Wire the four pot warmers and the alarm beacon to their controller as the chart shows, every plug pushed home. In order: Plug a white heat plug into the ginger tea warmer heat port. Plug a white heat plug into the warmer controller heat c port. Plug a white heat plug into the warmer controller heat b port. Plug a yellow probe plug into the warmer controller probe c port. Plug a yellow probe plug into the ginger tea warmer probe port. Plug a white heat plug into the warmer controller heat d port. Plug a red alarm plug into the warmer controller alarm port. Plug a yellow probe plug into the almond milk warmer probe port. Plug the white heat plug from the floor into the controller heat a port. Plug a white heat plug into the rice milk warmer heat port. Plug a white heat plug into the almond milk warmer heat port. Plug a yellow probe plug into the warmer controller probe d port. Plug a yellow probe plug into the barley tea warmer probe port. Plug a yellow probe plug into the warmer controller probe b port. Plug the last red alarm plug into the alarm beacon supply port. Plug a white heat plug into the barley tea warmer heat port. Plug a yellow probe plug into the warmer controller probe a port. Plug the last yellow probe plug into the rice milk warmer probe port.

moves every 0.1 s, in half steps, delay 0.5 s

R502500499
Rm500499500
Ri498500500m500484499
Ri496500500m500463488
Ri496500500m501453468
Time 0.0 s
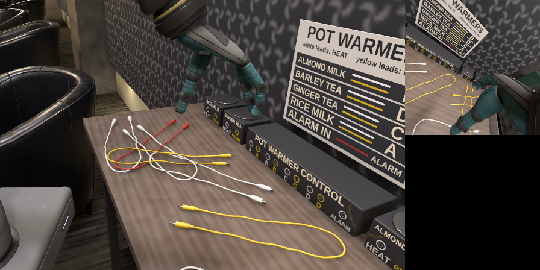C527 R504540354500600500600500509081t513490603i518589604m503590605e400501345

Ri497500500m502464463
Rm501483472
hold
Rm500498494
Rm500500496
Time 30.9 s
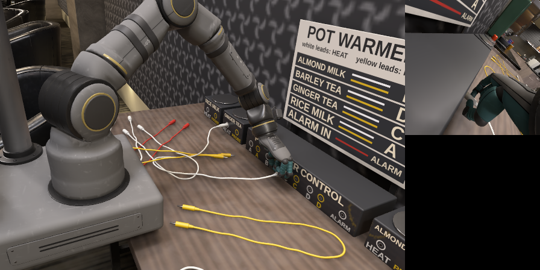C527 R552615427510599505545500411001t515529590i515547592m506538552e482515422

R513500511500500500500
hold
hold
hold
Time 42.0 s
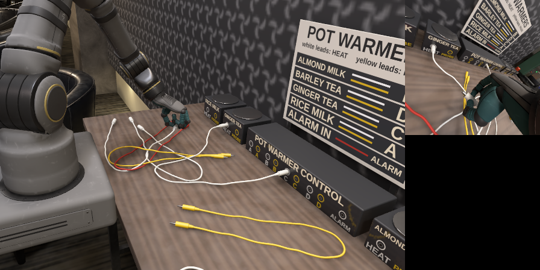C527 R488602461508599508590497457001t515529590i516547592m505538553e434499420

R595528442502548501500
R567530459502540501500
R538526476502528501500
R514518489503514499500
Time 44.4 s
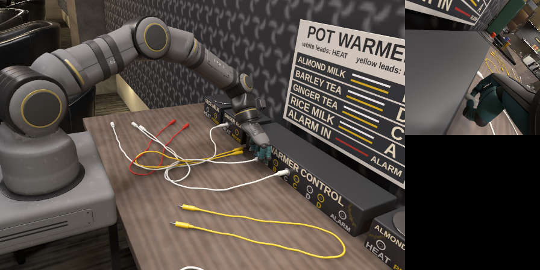C527 R543615445508600503541500409001t515529590i516547592m505538553e468533427

hold
hold
hold
R507498503
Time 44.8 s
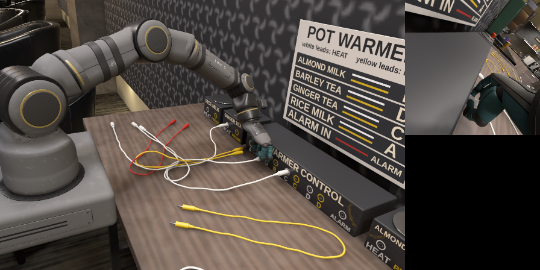C527 R543615445508600503541500409001t514529590i516547592m505538553e468534427

R510498507
R513498511
R514500511t504515492
R514500511
R514498511
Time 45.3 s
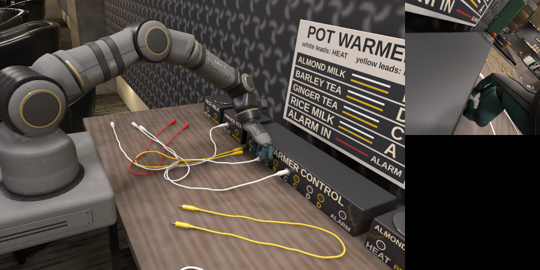C527 R543615445508600503541500409001t514529590i516547592m505538553e468534427

hold
hold
hold
R502500505
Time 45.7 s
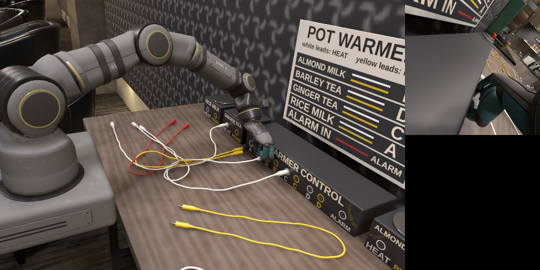C527 R545615446508600503540500409001t513529590i516547592m505538553e469537427

R496500503t504512494i502488492
Rt501504498i501495498
Rt499499500i499500500
R501500503t498498500i499500500
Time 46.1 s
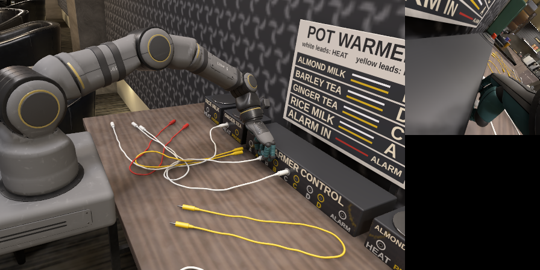C527 R545615447508600503540500409001t513530590i516548592m505538553e470538427

Rt499498500i499501499
Rt500497500i500501499
Rt500494501i500505499m500500501
Rt501496500i500505499m500499504
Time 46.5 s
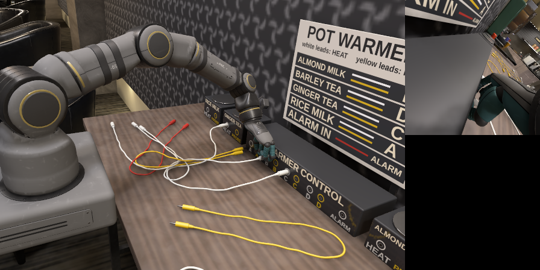C527 R545614447508600503541500409002t514529590i515550593m505538553e469536427

Rt501498500i500505499m500498506
Rt501500500i500501500m500499506
R499496497m500500505
R499484497
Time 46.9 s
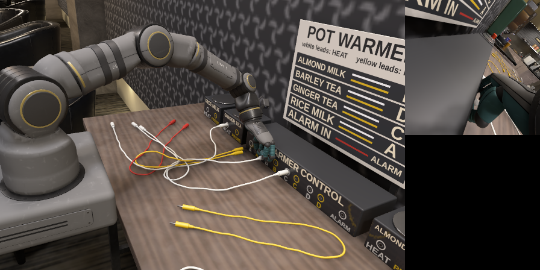C527 R545615447508600503541500409009t513524590i515553592m505538554e469536427

R496470498t500499501i499501500m500500502
R489456495
R481452493t500499500
R464464505
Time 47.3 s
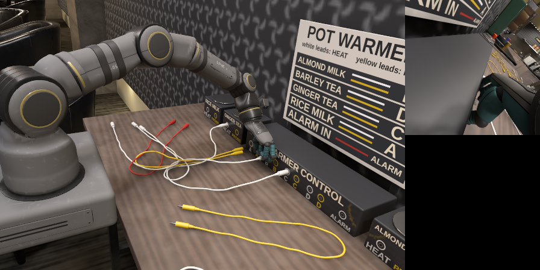C527 R545614447508600503541500409010t514524590i515556592m505536561e469536427

R445484522500504500500
R420502541
R405510549501506498500
R416514544
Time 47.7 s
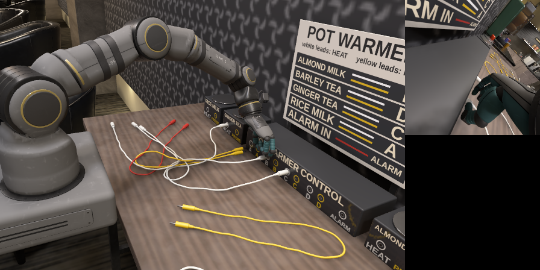C527 R543608447508600503541500409011t514523591i514557592m505536562e467530427

R443514530501504498500
R472510513
hold
R498500499
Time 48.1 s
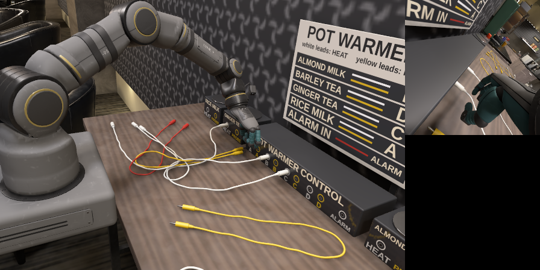C527 R530607453509600504539500408011t514523590i514557592m505536562e459524430

hold
hold
R508506506502500501500
R514514511505498503500
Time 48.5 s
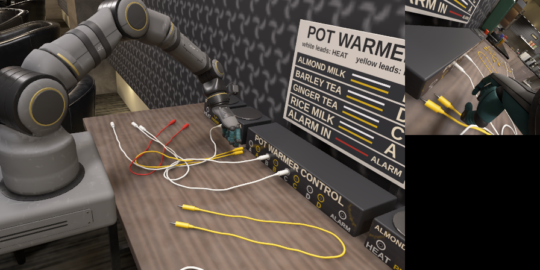C527 R522609457510599504537500407011t514523590i514557592m505536562e456523432

R520524519509496504500
R524530520513496506500
R520536519513496506500
R515536514512496503500
R509524509
hold
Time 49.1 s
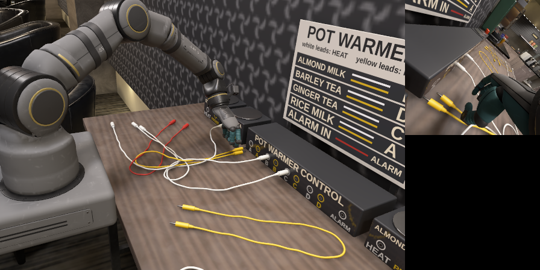C527 R524610459509599506538502408011t514523590i514557592m505536562e458526432

R503500499502500501500
hold
hold
hold
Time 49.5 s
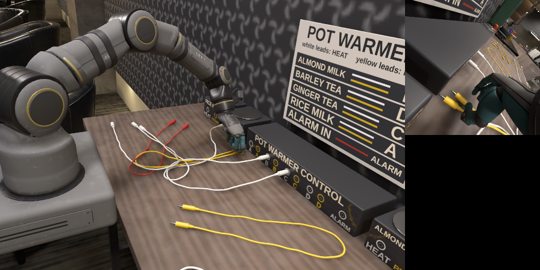C527 R527617463505599513540510409011t514523590i514557592m505536562e461531432

hold
hold
R499498497
hold
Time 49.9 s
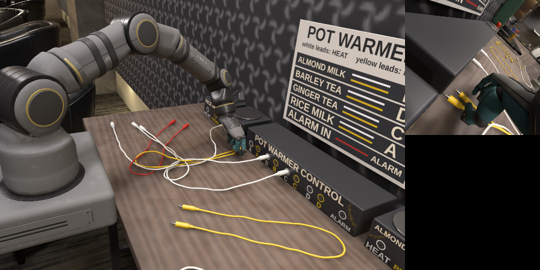C527 R527617463505599514540511409011t514523590i514557592m505536562e461531432

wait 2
R498502504
R496504509t500502500i500497500
Rt501505500i501495500
R500502504i501495500
Rt500503500i500495500
Ri500495500
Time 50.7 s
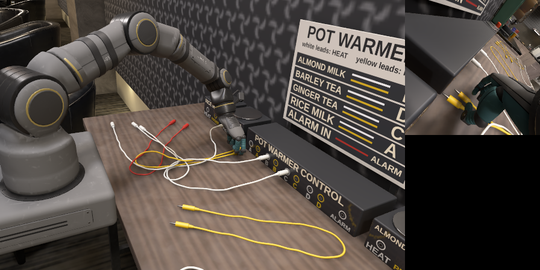C527 R527617463505599514540511409011t514523590i514557592m505536562e461531432

Rt500501500i501495500
Rt500501500i501495500
Rt500503500i501495499
Rt500503500i500495499
